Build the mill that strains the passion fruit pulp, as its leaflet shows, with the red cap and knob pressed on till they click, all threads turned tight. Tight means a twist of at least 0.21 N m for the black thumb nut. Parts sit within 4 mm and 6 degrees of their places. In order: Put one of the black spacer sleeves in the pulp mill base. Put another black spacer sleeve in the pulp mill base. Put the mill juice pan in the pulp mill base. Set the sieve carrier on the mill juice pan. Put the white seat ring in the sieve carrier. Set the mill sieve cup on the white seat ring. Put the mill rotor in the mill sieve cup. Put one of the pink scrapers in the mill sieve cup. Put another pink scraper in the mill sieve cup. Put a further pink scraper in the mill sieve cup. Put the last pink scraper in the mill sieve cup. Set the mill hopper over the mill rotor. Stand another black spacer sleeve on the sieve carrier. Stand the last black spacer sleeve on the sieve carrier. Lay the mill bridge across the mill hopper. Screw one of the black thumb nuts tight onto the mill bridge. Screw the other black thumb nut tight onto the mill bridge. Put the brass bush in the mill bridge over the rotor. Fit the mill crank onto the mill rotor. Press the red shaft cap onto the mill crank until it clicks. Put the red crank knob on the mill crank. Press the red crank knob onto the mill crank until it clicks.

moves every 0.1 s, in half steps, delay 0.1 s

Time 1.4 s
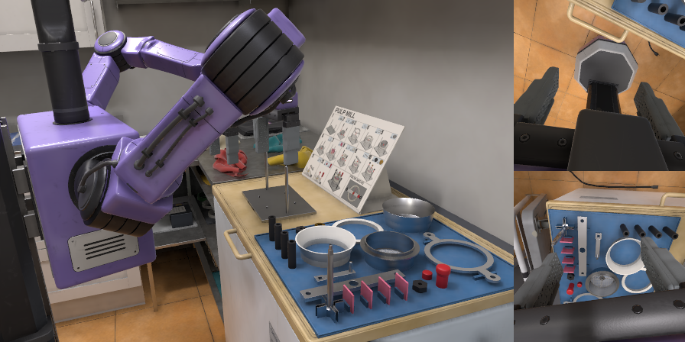C519 R506566457500600500449500586094e498513374 L474584519500600500551500414094e401515558

hold
B500500505
B500500518
B500500536
L497500503 B500500552
R498500505 B500500562
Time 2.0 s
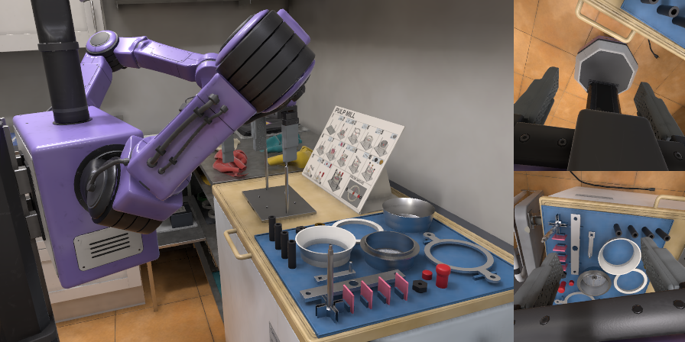C519 R505566464500600500443500582094e501513379 L469584523500600500557500418094e396515558

B500500568
L498500501 B500500568
B500500562
B500500551
B500500536
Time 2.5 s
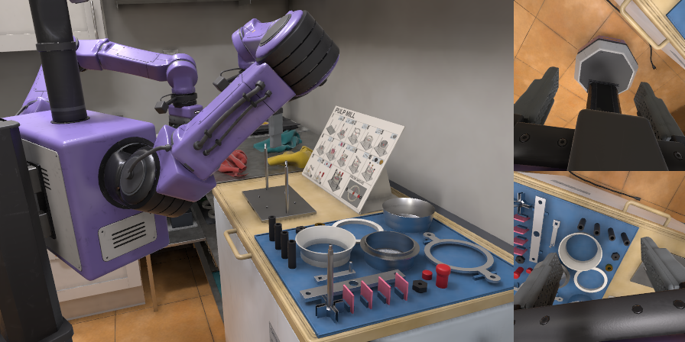C519 R497566488500600500426500567094e513513404 L448584537500600500574500433094e369515553

B500500519
L503498497 B502500511
R503500497 B506500520
R502500499 B512500538
L500502506 B516501554
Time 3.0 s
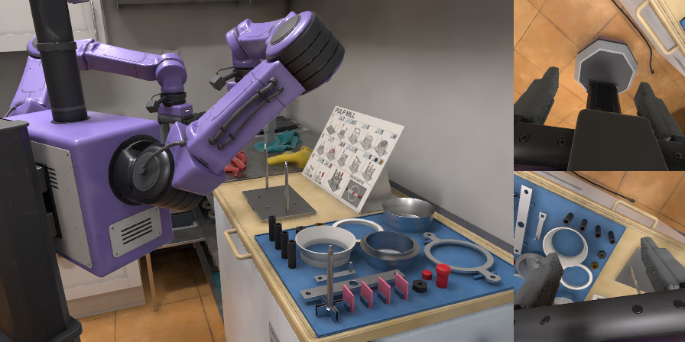C519 R494566497500600500420500560094e517513415 L441584541500600500580500440094e359515550

R497500510 B519501563
L496502506 B519501564
L497500499 B518501558
B514501546
B509500529
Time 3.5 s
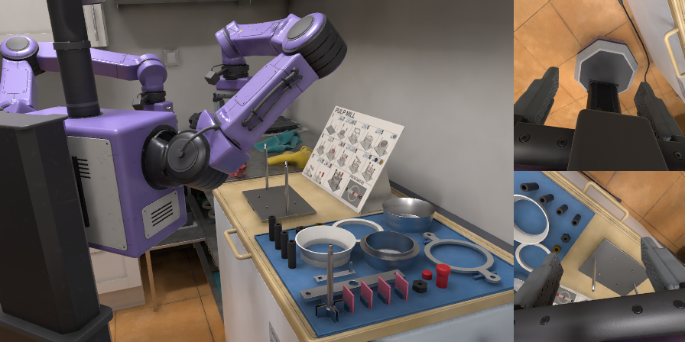C519 R484566524500600500409500542094e525513448 L423584556500600500591500458094e342515547

R501500496 B504500511
R502500493 L503498497
hold
hold
hold
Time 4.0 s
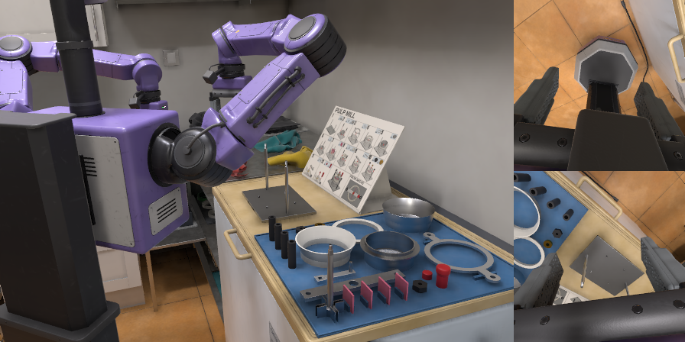C519 R483566527500600500408500539094e526513456 L421584557500600500592500461094e338515545

hold
hold
hold
R513516494496504501460 L485496512500494500500
R526534489491508505460 L466494524500486500500
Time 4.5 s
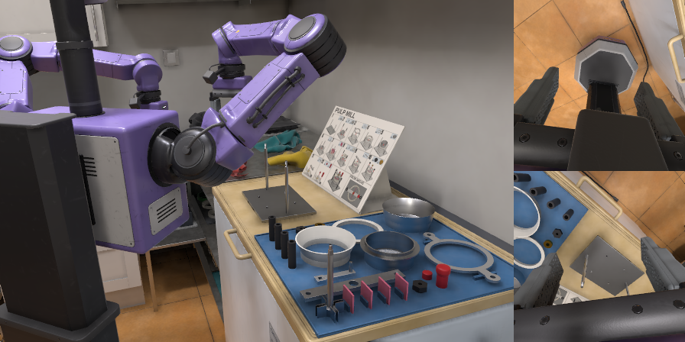C519 R483566527500600500408500539094e526513455 L421584558500600500592500461094e339515546

R542562481484514508460 L445492542500476500500
R553582475479518512476 L431490551500472500500
R558598472473520514500 L424490556500468500500
R560606471474522515500 L421488559500468500500
R557612474472522516500 L421488559501466502500
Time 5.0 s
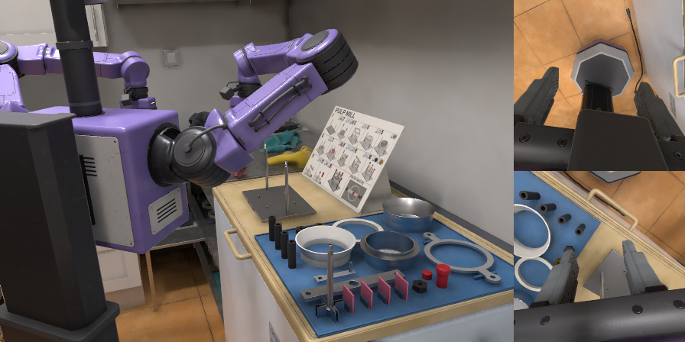C519 R492581523492599487413499549054e531520454 L408582567501600500598499478094e329518543

R551616476474524515500 L419486560501466502500
R543618477474524517500 L419486560501466502500
R537620479476524517500 L419488560501466502500
R528618482477522519500 L419488560501466502500
R519612487479520518500 L419488560501466502500
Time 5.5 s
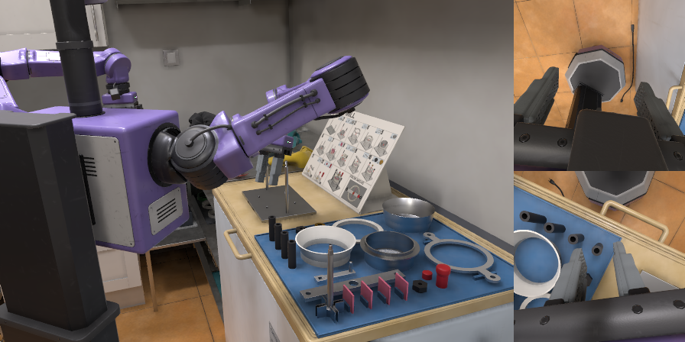C519 R502605518476593471422500563034e537531456 L392579579501600500600499502094e318522539

R510592492484516514500 L419488560501466502500
R504570494489512510500 L419488560501466502500
R499540498494508506500 L419488560501466502500
L422488556501468502500
L432488549500474500500
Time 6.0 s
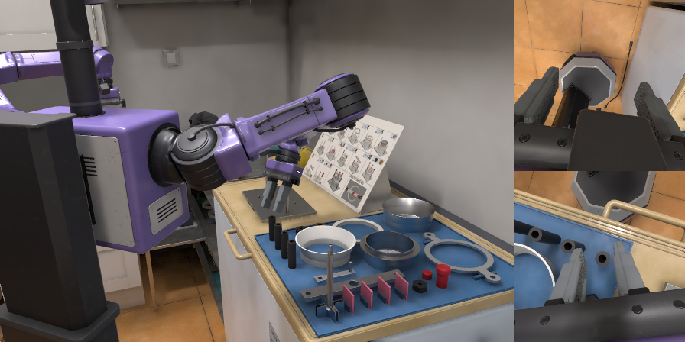C519 R504621517465587465429500570034e539540461 L375577591500600500596500526094e312525536

R500500500 L448490539500480500500
L468494524501488502500
hold
hold
hold
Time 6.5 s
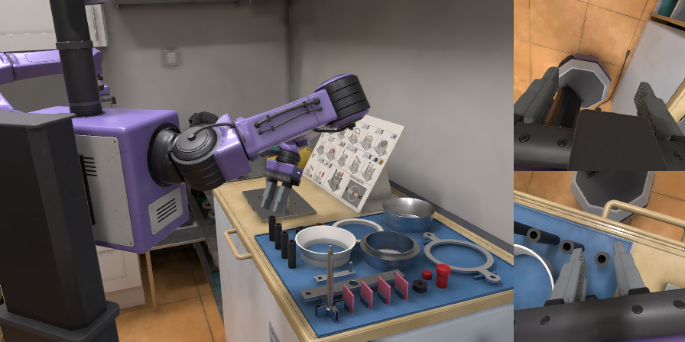C519 R504622517465587465429500571034e539540461 L366576597500600500593500537094e310526535

R500514500
R500528500
R500544500
R500550500
R500548500
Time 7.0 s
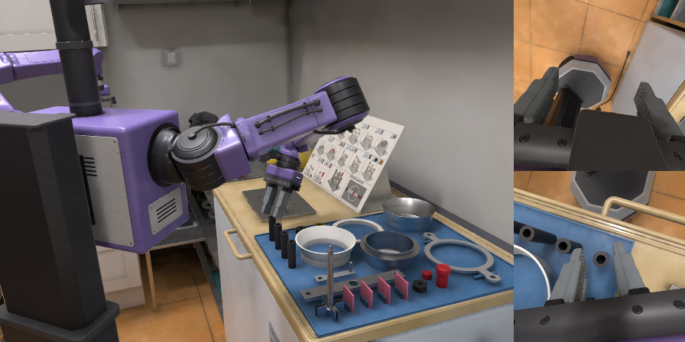C519 R504626517465587465429500571034e540541463 L366576597500600500593500537094e310526535

R500540500
R500526500
hold
hold
hold
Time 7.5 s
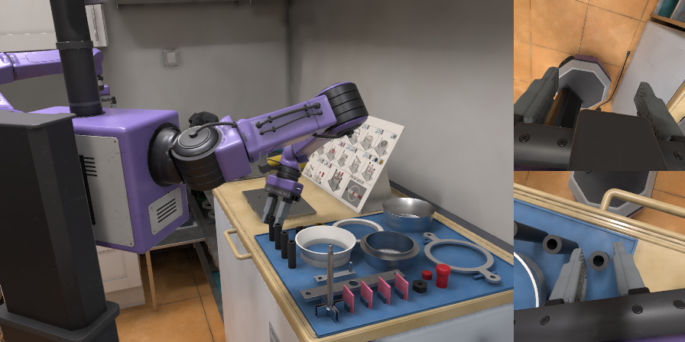C519 R504633517464587465429500571034e540544465 L366576597500600500593500537094e310526535

R500498500500500500466
hold
hold
R500500500
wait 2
R500480500
R500456500
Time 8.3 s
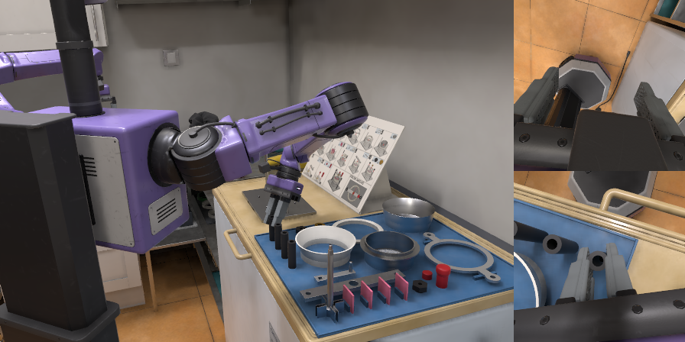C519 R504633517465587465429500571019e540544465 L366576597500600500593500537094e310526535

R501422504500512500500
R501398510500524500500
R506382523498536501500
R512376536498540501500
R518380553498542501500
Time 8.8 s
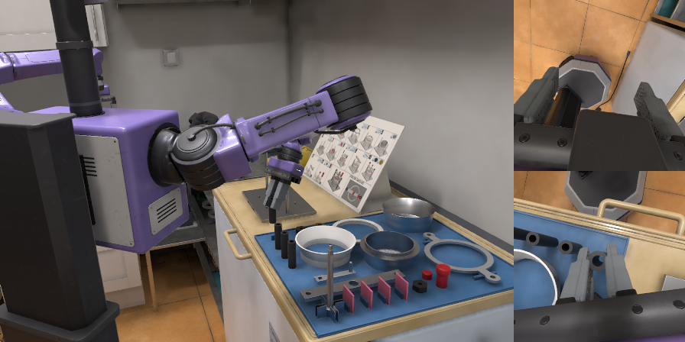C519 R504617519461587469438500578019e540540459 L366576597500600500593500537094e310526535

R525386566500544500500
R532396580500544500500
R538404591500544500500
R541416600500544500500
R545428607500544500500
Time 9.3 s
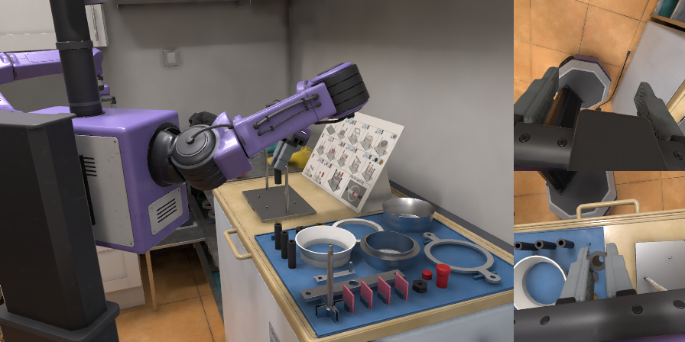C519 R510594533453587482465500594019e538534459 L366576597500600500593500537094e310526535

R545448607500542500500
R544464603502538499500
R535490583502530499500
R525506559502524499500
R516512533
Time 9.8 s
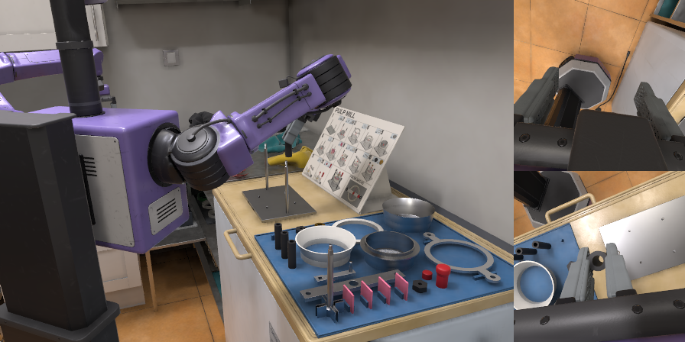C519 R518583554450586496493501600019e532532474 L366576597500600500593500537094e310526535

hold
R503504503
R500502500
hold
hold
R485508499e499494496
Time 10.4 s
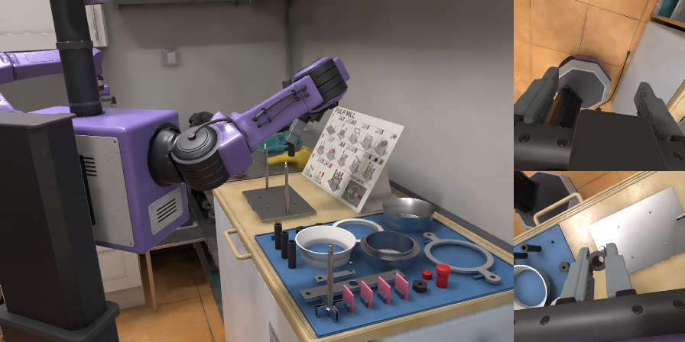C519 R520585558450587499499500600019e531533476 L366576597500600500593500537094e310526535

R472514499
R472520499
R481522500
R494528500
R500532500
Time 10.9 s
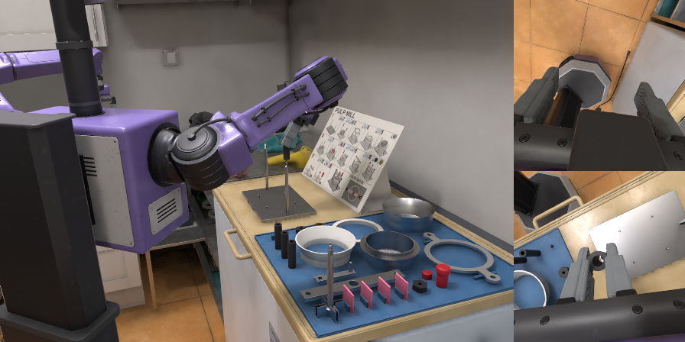C519 R516587558450587499499500600019e531533476 L366576597500600500593500537094e310526535

R500534500
R500534500
R498546501
R500562500
R500576500
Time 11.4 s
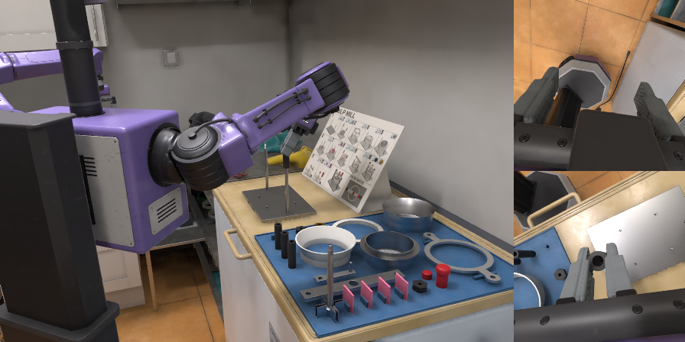C519 R516595558450587499499500600019e532536476 L366576597500600500593500537094e310526535

R502582499
R500584500502502499500
R499586498
R499586498
R501586497
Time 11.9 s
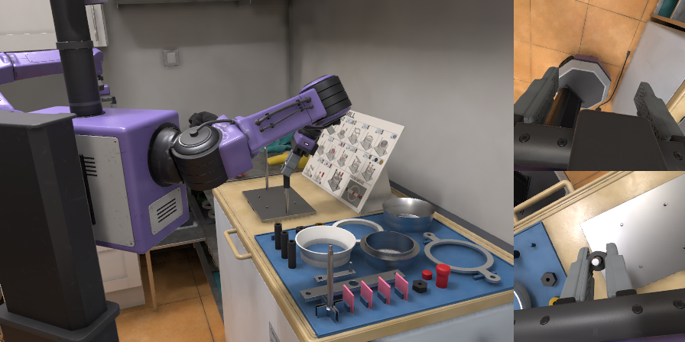C519 R516613558450587500499500600019e534544478 L366576597500600500593500537094e310526535

R502584499
R500580500
R500564500
R500544500
R500524500
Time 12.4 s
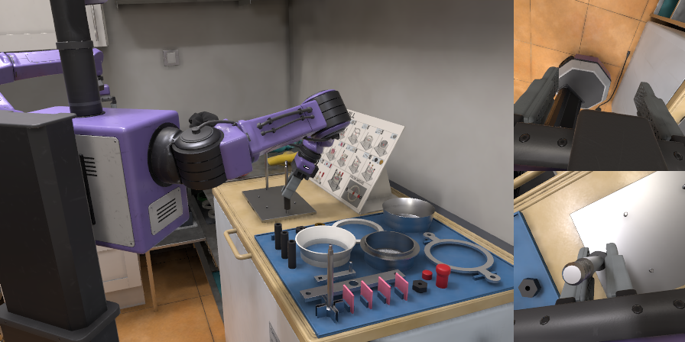C519 R516629558450587500499500600019e534551480 L366576597500600500593500537094e310526535

hold
hold
hold
hold
R500504500500500500511
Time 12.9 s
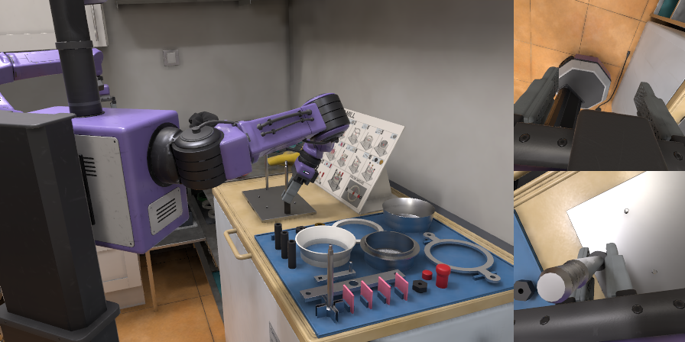C519 R516631558450587500499500600019e534552481 L366576597500600500593500537094e310526535

hold
hold
hold
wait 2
R500478500500500500504
R500454500e500474494
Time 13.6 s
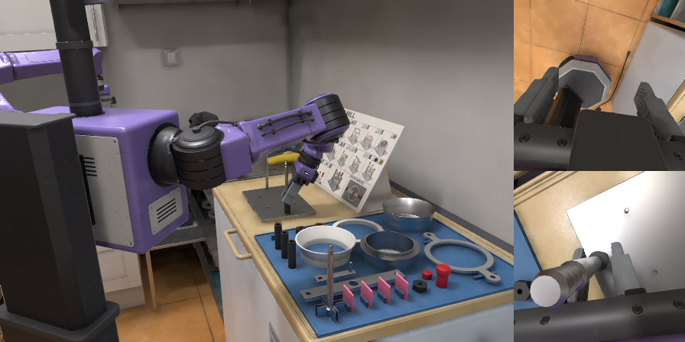C519 R516632558450587500499500600030e534552481 L366576597500600500593500537094e310526535

R500424500e500460487
R499404498e499452485
R499394498
R499390498
R499388498498498501500
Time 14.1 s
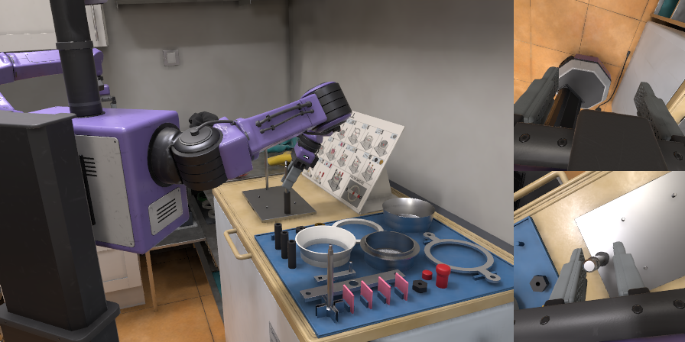C519 R516617558450587500499499600034e534545478 L366576597500600500593500537094e310526535

R499390496
R497404486500494500500
R494424470500492500500
R491452442500490500500
R484480417498488501500
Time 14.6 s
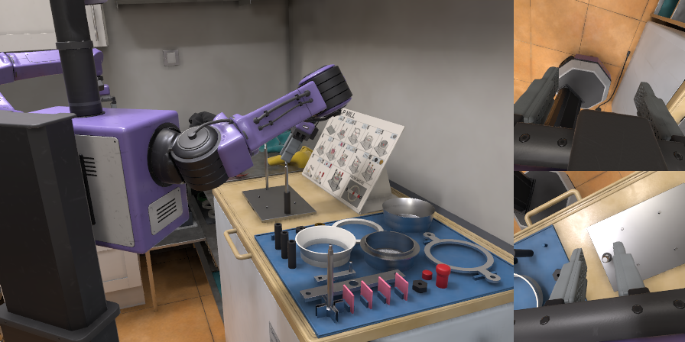C519 R516596556450587499497499600034e534536474 L366576597500600500593500537094e310526535

R480510393499488503500
R478534381499486503500
R479554376498484501500
R477564379498482501500e524534403
R476574381498482501500
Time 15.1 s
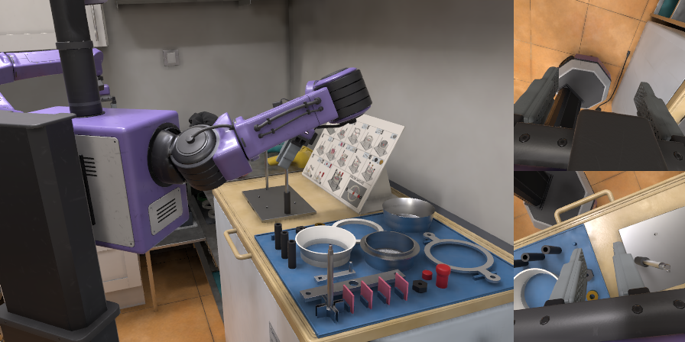C519 R512599533451587494487499599034e541539451 L366576597500600500593500537094e310526535

R477580385498484501500
R480584393498484501500
R482584405498486501500
R485574427498488501500
R489560451498490501500
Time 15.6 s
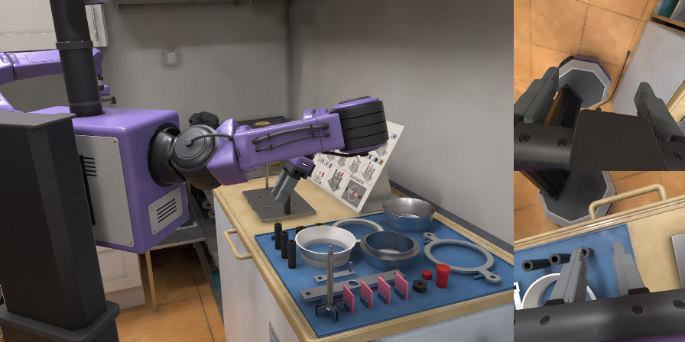C519 R508614512451587489477500597034e543548437 L366576597500600500593500537094e310526535

R495536474
R498518488
R499506496
hold
hold
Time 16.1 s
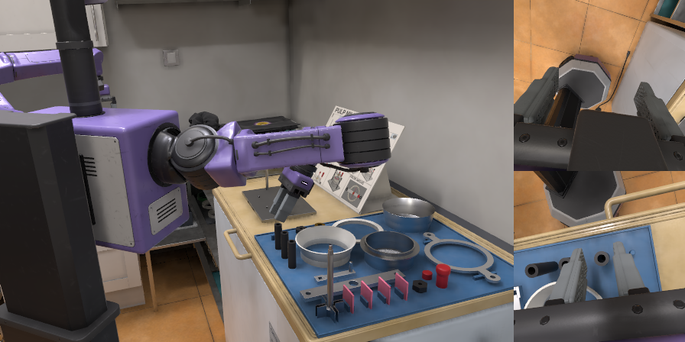C519 R507621506452586486473500596034e543552433 L366576597500600500593500537094e310526535

hold
R500514500
R500530500502500499500
R500544500
R500550500
R500548500
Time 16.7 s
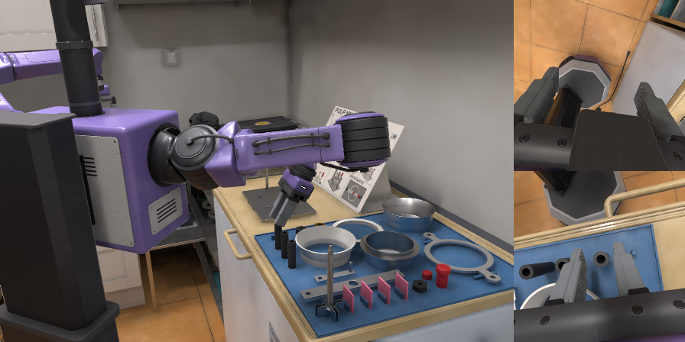C519 R507625506452587486473500596034e543553434 L366576597500600500593500537094e310526535

R499540498
R499526498
hold
hold
hold
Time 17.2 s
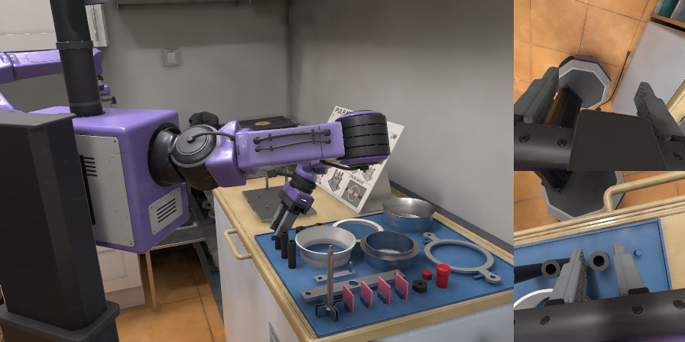C519 R507633506452587487473500596034e544553436 L366576597500600500593500537094e310526535

hold
R500498500500500500466
hold
R500500500
hold
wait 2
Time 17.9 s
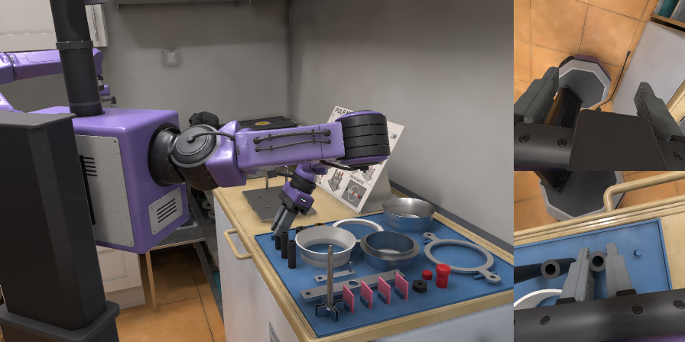C519 R507633506452587487473500596019e544553436 L366576597500600500593500537094e310526535

R500478500
R501454502500502500500
R500422513500512500500
R498400524500524500500
R495390548500536500500
R496392569500542500500
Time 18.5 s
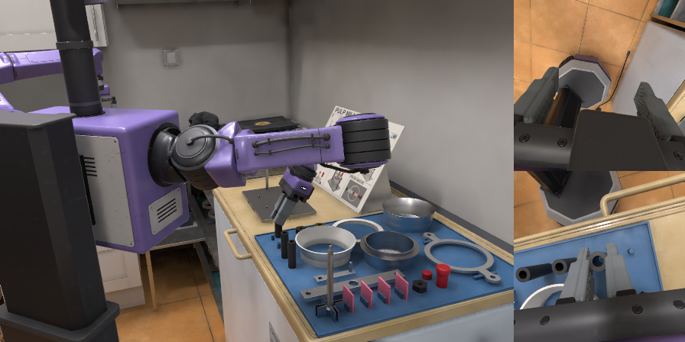C519 R507620508451587491481500598019e543553432 L366576597500600500593500537094e310526535

R496400592500544500500
R497410607500544500500
R496422618500544500500
R496432622501544502500
R496440628503544501500
